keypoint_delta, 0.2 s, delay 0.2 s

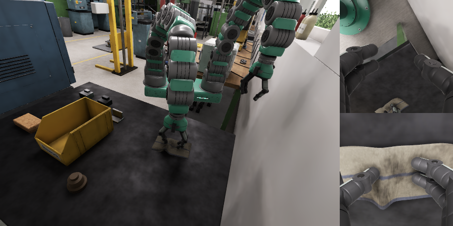R 62 494 454, 1 100 0, 97 -1 -23, 41, tips 0 -31 145, 12 27 146, -12 28 146. L 404 311 616, 0 100 0, 46 0 -89, 46, tips 0 32 146, 12 -31 147, -12 -31 147. Camera 512, 6 59 80, 99 -10 0

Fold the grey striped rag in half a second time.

R500503500507500499493500502t500501501i500495500m500494500 L500500500502500496498500504t500500500i500500500m500500500
